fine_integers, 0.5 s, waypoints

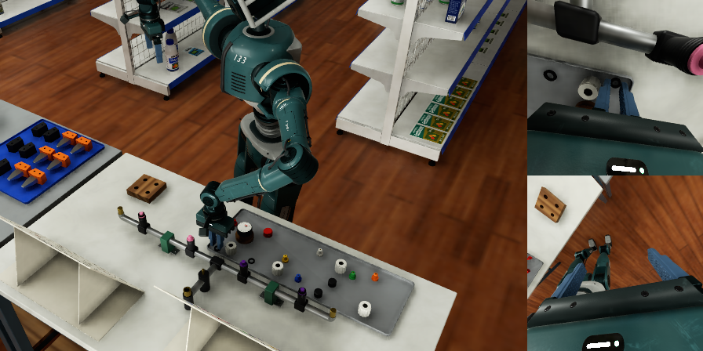R 300 -296 1226, 0 0 -100, 0 -100 0, 110. L 340 349 875, 0 0 -100, 55 -84 0, 17. Base. Camera 721 1441 2127, -34 -68 -65, -90 44 1
29997,-29643,122574,31393,-9,-75,11000,33969,34893,87500,-30104,-8945,63,1675,0,0,0

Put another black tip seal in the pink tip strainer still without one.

29993,-29647,122574,31392,-8,-73,11000,34001,34910,87063,-30136,-8945,39,2776,-10,5,0
